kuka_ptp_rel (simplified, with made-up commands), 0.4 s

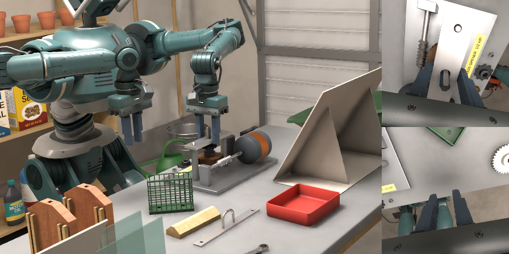R joints 111 57 -103 118 -78 89 -120, 396 -228 162, 1 0 -100, -1 -100 0, 24. L joints 100 11 -100 84 100 -83 -19, 467 -8 114, 0 0 -100, -100 1 0, 40. Torso joints 311. Base. Camera 1488 -1330 625, -61 74 -27, 78 62 -6

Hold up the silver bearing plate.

R: PTP_REL {A1 0.04, A2 0.05, A3 0.02, A4 0.08, A5 0.01, A6 0.02, A7 0.04}
L: PTP_REL {A1 1.76, A2 -0.06, A3 -0.28, A4 -0.05, A5 1.69, A6 -0.28, A7 -0.26}
L: GRIP(29.8)
